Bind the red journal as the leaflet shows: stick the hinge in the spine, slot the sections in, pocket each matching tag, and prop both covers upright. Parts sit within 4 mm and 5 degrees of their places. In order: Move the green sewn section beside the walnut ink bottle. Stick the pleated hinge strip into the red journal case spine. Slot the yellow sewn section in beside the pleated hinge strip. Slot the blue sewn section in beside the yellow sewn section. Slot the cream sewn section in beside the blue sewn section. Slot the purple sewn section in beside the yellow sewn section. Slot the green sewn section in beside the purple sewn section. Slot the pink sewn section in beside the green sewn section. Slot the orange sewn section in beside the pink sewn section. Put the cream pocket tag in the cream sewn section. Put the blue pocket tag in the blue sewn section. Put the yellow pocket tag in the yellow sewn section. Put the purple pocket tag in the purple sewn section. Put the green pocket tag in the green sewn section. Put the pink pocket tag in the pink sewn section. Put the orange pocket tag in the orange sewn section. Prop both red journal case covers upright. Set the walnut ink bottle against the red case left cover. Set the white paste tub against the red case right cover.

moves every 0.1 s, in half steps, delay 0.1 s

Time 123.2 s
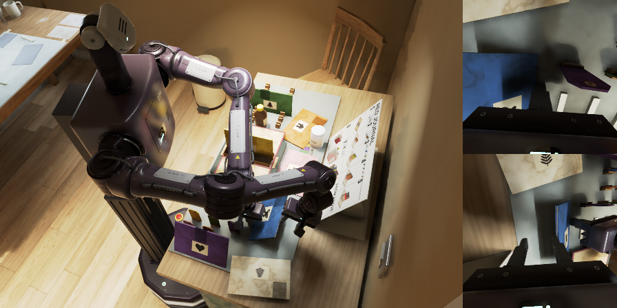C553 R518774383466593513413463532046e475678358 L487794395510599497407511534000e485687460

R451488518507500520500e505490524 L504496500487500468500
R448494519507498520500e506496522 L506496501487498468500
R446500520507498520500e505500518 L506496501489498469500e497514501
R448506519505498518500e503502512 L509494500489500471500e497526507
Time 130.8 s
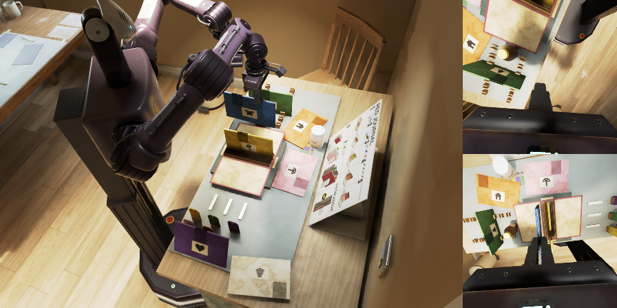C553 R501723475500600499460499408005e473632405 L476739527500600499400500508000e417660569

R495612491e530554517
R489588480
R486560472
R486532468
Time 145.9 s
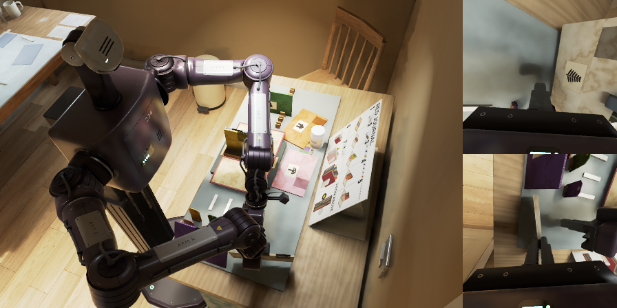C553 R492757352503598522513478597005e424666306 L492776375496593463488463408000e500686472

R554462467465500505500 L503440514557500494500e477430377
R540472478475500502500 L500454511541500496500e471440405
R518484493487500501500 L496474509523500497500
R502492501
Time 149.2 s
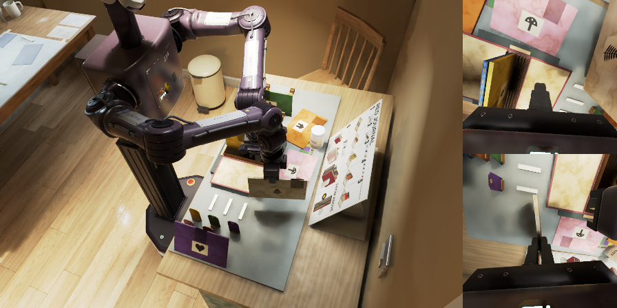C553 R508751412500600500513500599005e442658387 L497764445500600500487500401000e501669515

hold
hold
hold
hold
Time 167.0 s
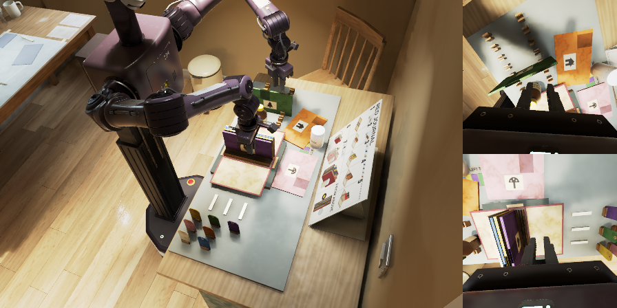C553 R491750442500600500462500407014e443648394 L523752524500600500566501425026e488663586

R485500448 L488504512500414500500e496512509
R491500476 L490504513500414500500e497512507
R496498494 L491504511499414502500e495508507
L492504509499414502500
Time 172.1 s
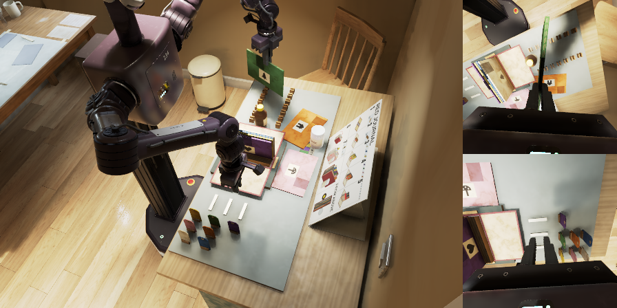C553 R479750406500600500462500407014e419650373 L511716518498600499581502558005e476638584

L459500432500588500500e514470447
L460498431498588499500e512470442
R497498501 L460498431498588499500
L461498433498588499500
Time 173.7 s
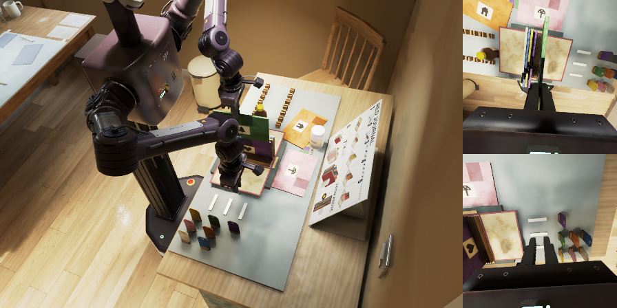C553 R478750406500600500462500407014e419650373 L481725461500600501467501406005e478621531

L501604507e538546458
L507584520e532540477
L510558533e523528497
L510532533
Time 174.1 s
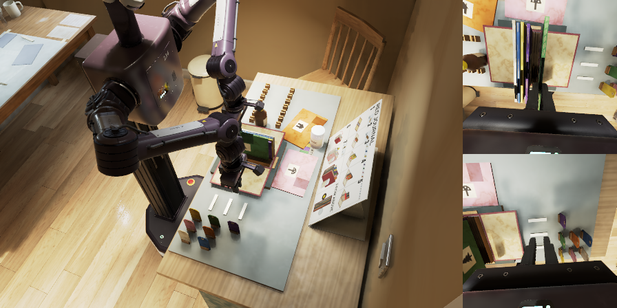C553 R479750406500600500462500407014e419650373 L481744461500600500462500408005e485630523

L506514527
L502504516500500500500
hold
hold
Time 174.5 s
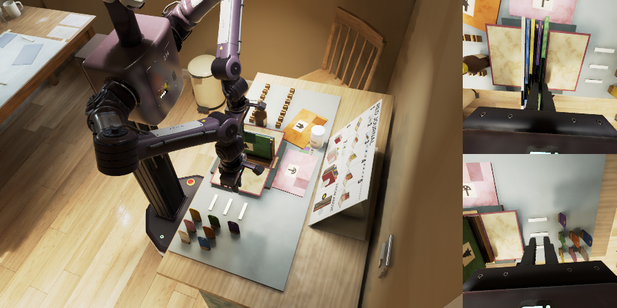C553 R478750406500600500462500407014e419650373 L483751467500600500462500407005e487632525

hold
hold
hold
L500500504
R499498506 L501500507
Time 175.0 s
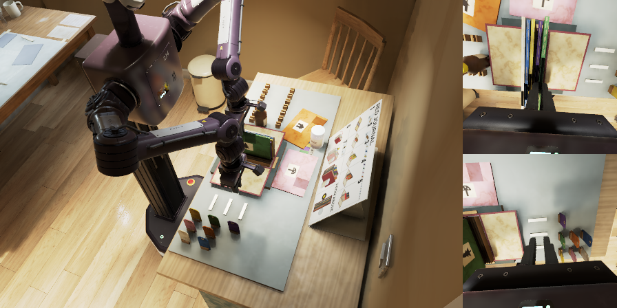C553 R478750406500600500462500407014e419650373 L483751467500600500462500407005e487632525

L501500507
hold
hold
hold
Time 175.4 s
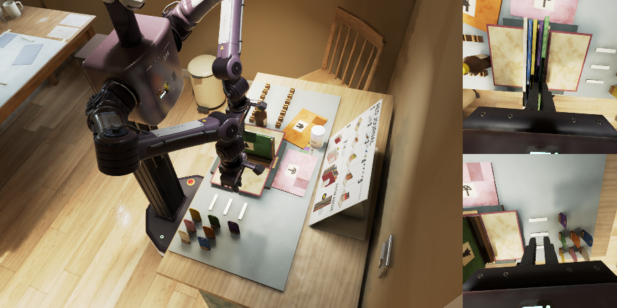C553 R479750406500600500462500407014e419650373 L484751467500600500462500407005e488632526

L499504502
L501510503
L501516503
L501518503
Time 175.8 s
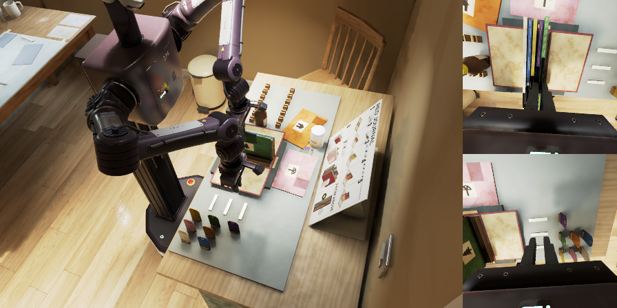C553 R479750406500600500462500407014e419650373 L484753467500600500462500407005e488633525

L498516504
L498510504
L499504502
hold
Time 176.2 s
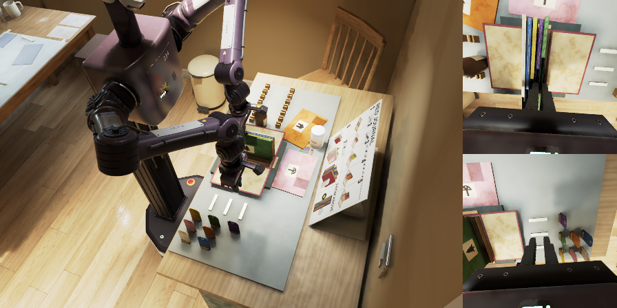C553 R479750406500600500462500407014e419650373 L484756467500600500462500407005e489635524

hold
L498500504498500499510
L498500504498500499509
L499498502500500500500
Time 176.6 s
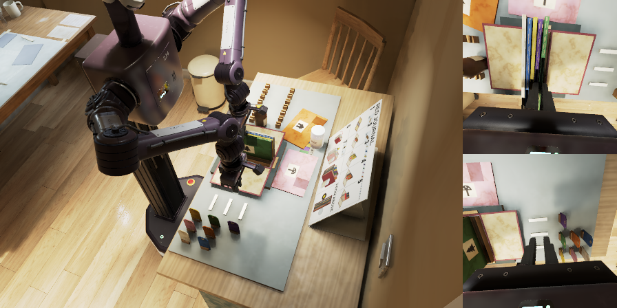C553 R479750406500600500462500407014e419650373 L484756468500600499462500407005e490635524

hold
hold
hold
L498498504
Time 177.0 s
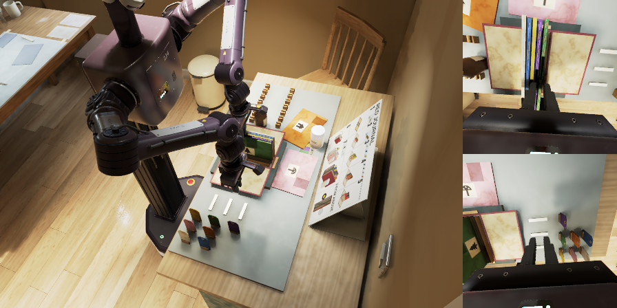C553 R479750406500600500462500407014e419650373 L484756467500600500462500407014e490635524

L498488504
L498476504
L497470503
L497472503
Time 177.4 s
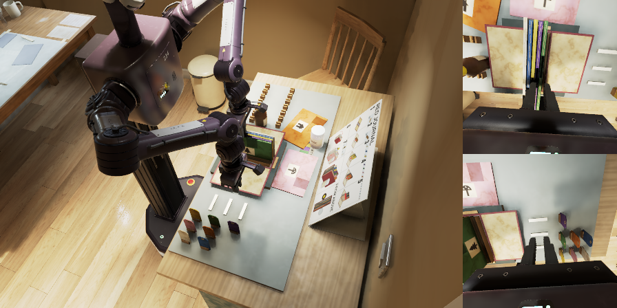C553 R479750406500600500462500407014e419650373 L484753468500600500462500407014e489634525

L499484502
L499494502
hold
hold
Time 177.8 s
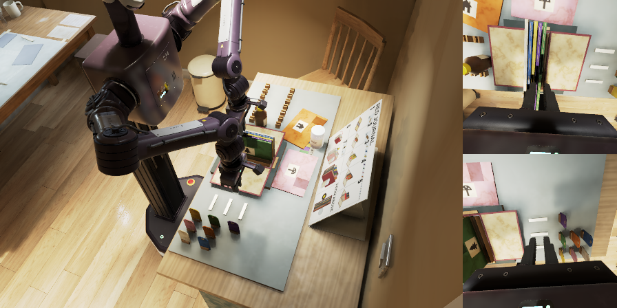C553 R479750406500600500462500407014e419650373 L484750467500600500462500407014e488632527

B500501499
B502506491
B506515477
B511526461
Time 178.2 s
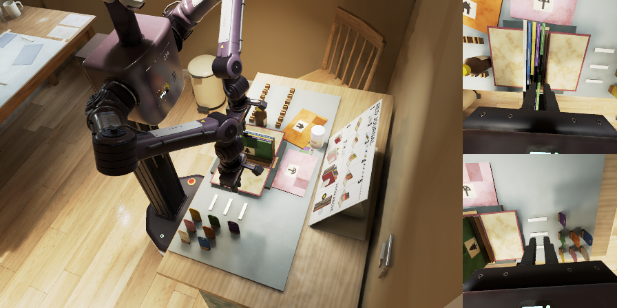C553 R478750406500600500461501408014e418650374 L484750467500600500460500408014e489632527

B514534448
B517540439
B519542435
R497498501 B519541435
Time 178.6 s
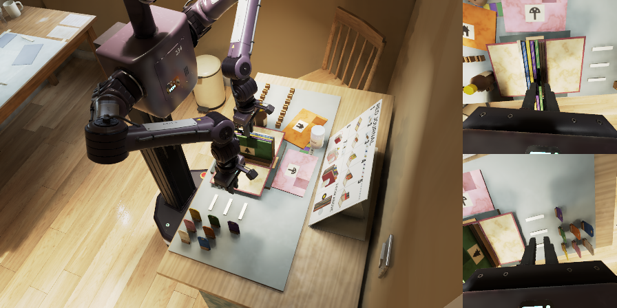C553 R475750405500600500446500416014e412650382 L492750464500600500446500416014e504632523

B517538440
B513532449
B510524462
B506514478
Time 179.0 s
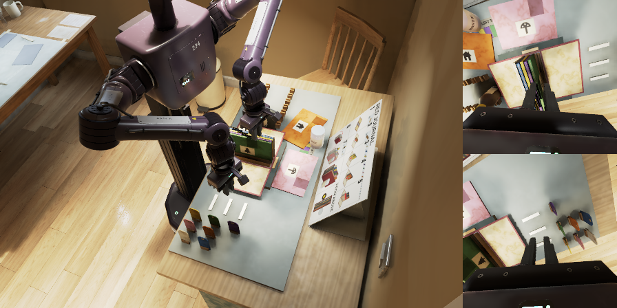C553 R471750404500600500432500427014e404650393 L498750459500600500432500427014e521632514

hold
hold
hold
hold
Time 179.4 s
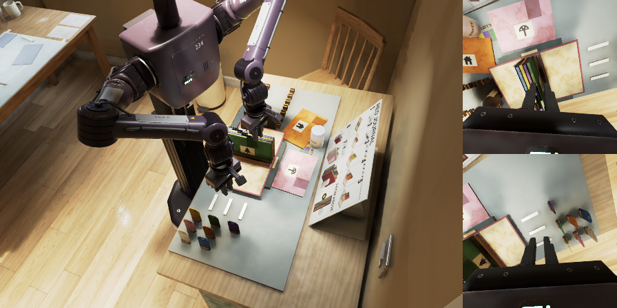C553 R470750404500600500430500428014e402650395 L498750458500600500430500428014e524632512

R501500503499500502500
hold
R503498503
hold
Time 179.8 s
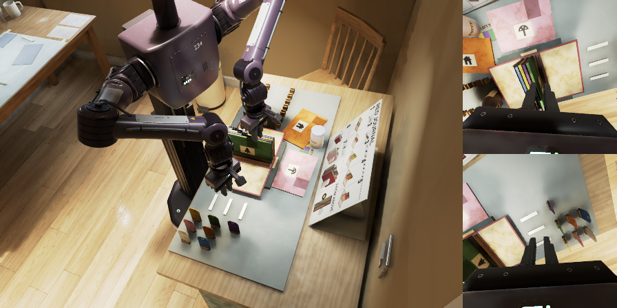C553 R470750404499600500430500428014e403650395 L498750458500600500430500428014e524632512

hold
L512498497501510498486
L533498490503524497500
L562500483505542493500e506512492
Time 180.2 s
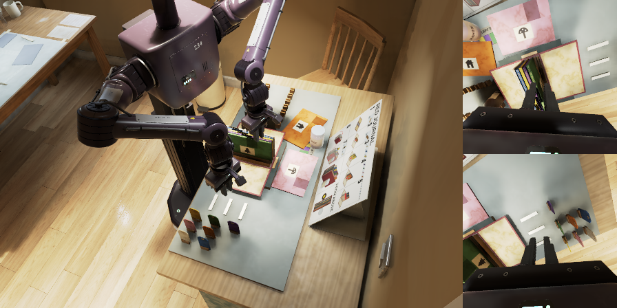C553 R470750404500600500430500428014e403650395 L500750457501600501426501433014e524632512

L587500475505560489500e519528491
L600502469506570487500e526538490
L604508466504572486500e531546489
L596522470502568486500e533552490
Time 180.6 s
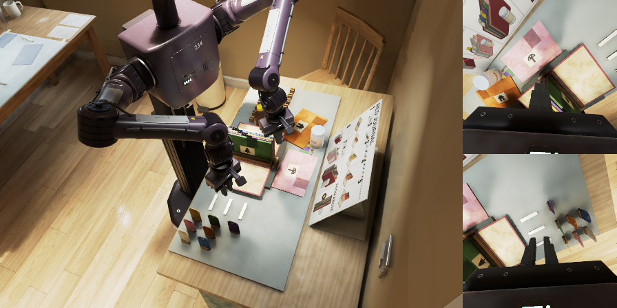C553 R470750403500600500430500428014e403650395 L517750452508600503406508466000e527636510

L586536472500562485500e533560490
L576556474498554488500e534572491
L567574477498548490500e536584492
L557588479498542490500e537598496
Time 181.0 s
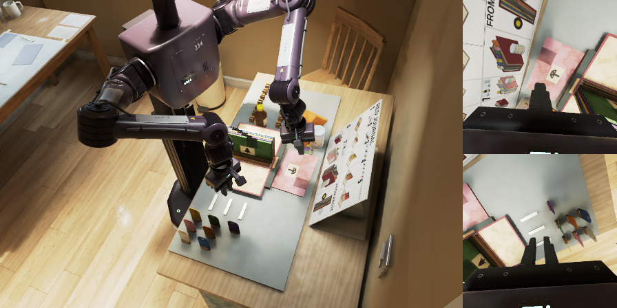C553 R470750403500600500430500428014e403650395 L539761444518598497403518517000e534649509

L547592481497536492500e528596497
L537576490496526494500e516574498
L523550492495518496500e510552502
L511524496497510497500e504532500
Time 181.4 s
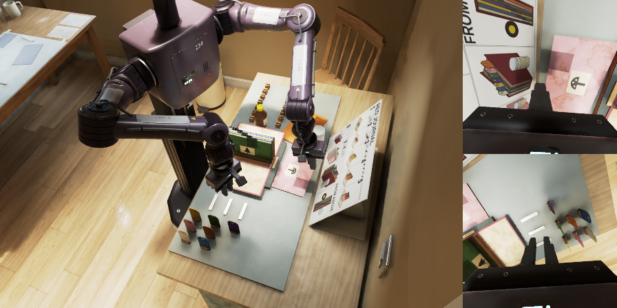C553 R471750403500600500430500428014e403650395 L549779441521597491411523540000e540668508

hold
hold
hold
hold
